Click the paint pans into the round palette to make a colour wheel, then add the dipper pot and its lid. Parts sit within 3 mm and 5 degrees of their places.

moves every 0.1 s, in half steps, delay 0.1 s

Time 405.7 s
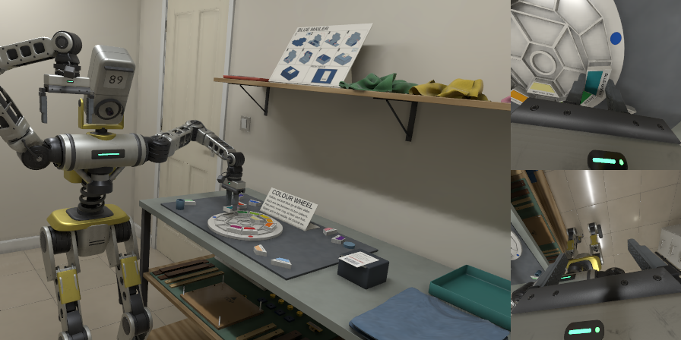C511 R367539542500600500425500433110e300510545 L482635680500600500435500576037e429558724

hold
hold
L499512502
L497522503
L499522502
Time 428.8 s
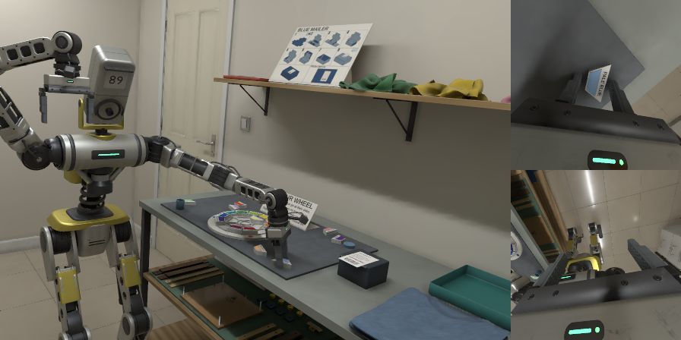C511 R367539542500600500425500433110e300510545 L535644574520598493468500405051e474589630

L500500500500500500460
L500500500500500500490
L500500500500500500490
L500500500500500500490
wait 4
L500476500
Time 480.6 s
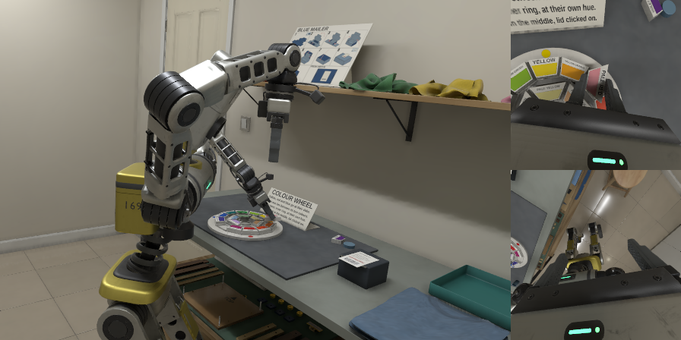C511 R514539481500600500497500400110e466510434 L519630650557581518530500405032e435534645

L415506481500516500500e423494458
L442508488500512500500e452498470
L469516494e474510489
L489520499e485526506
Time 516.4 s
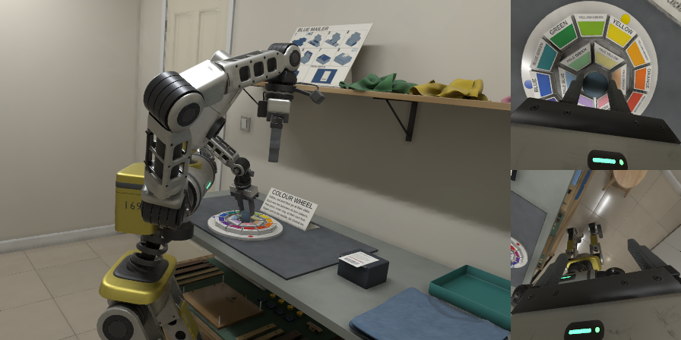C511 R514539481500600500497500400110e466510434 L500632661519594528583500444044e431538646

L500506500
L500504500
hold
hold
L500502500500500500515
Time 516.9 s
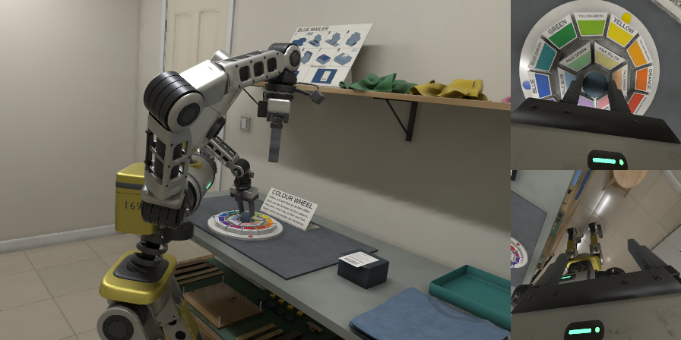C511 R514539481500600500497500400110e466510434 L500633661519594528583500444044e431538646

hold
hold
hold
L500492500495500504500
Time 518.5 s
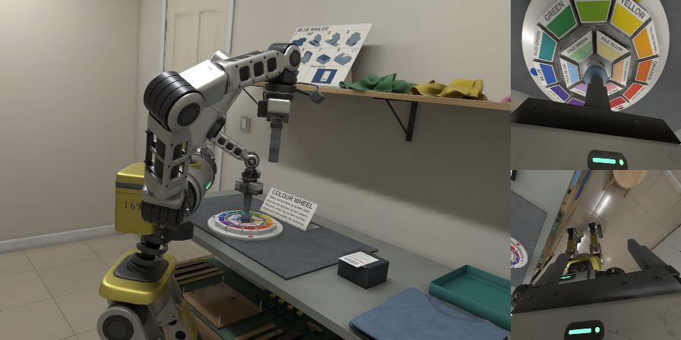C511 R514539481500600500497500400110e466510434 L499630660500600500583500444000e437541650

L500520500
L500522500
L500534500
L501538502
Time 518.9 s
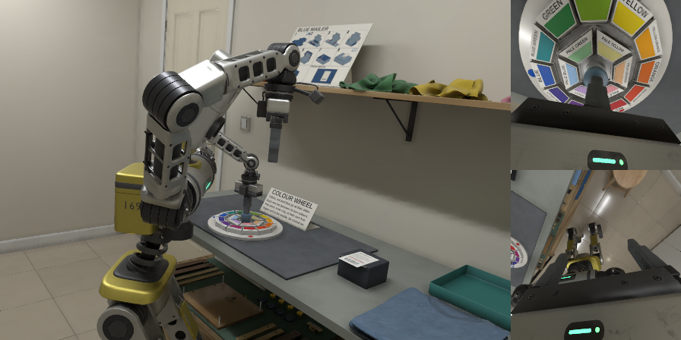C511 R513539480500600500497500400110e466510434 L499631660501600501583500444000e437541650

hold
L501530502
L501518502
L501510502
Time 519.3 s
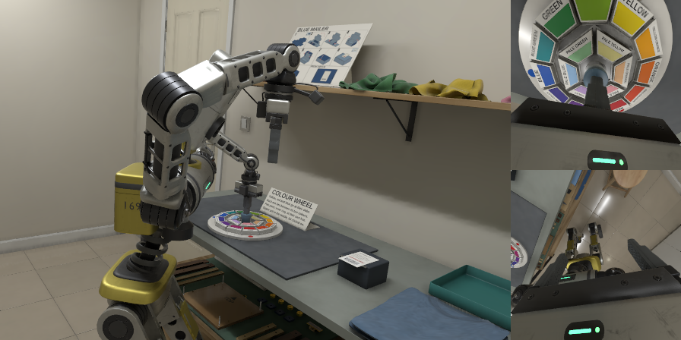C511 R513539480500600500497500400110e466510434 L499631660500600500583500444000e437541650

hold
hold
hold
hold
L500486500e491502498
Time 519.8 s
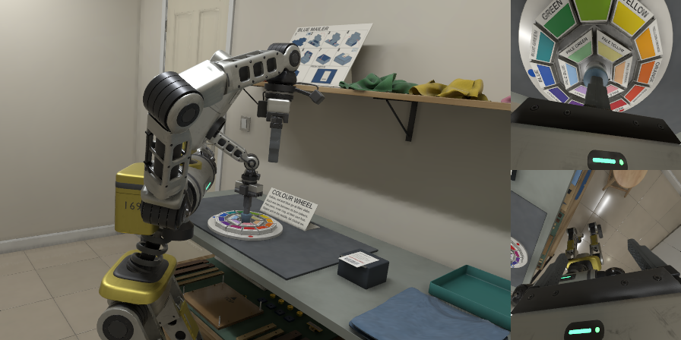C511 R513539481500600500497500400110e466510434 L499631660500600500583500444000e437541650

L499460498500500500540
L495428489500500500540
L484410473500500500540
L473414452500500500540
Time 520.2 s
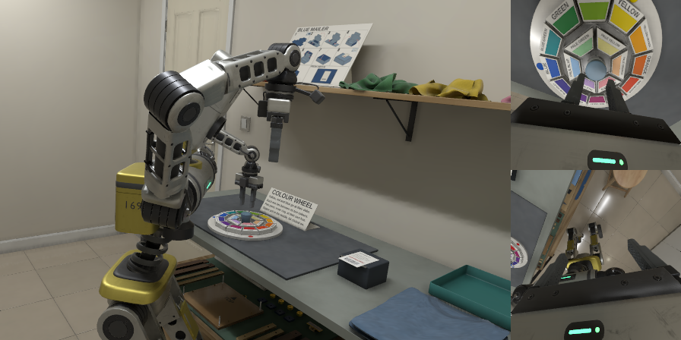C511 R514539481500600500497500400110e466510434 L498618657500600500583500444050e431537646

L464428435500500500540e445476456
L461448430500500500531e444502466
L464466435e448524480
L474484453e464528492
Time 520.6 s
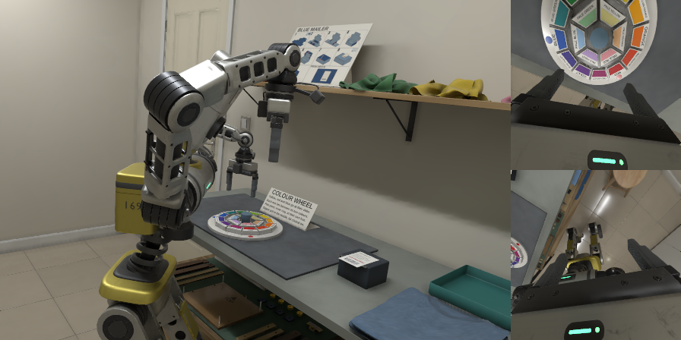C511 R513539481500600500497500400110e466510434 L490605643500600501583500444110e419536638

L485496471e481522499
L494502487
hold
hold
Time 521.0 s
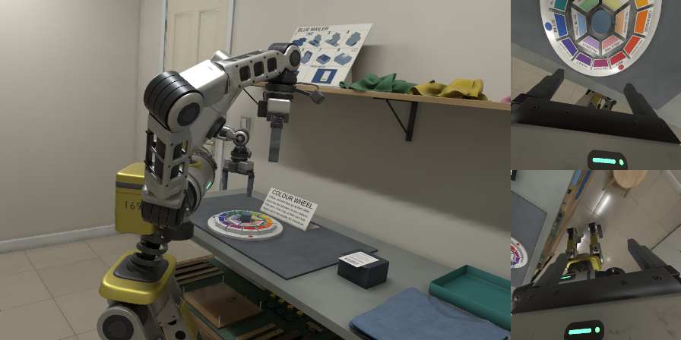C511 R514539481500600500497500400110e466510434 L488605639500600500583500444110e416539638

L500500500
hold
hold
hold
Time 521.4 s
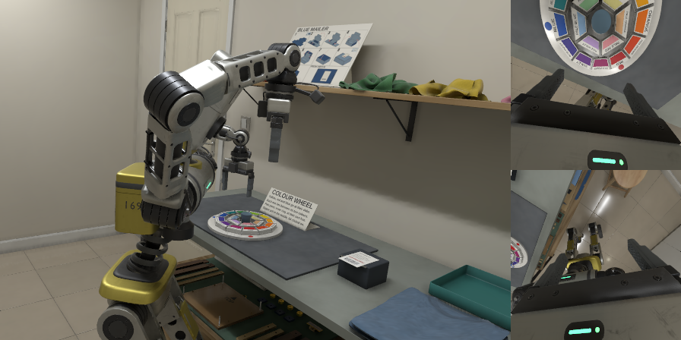C511 R514539481500600500497500400110e466510434 L488605639500600500583500444110e416539638

hold
hold
hold
hold
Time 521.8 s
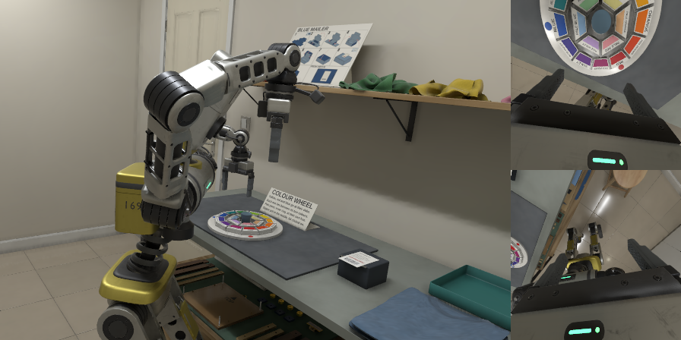C511 R514539481500600500497500400110e466510434 L488605639500600500583500444110e416539638

done
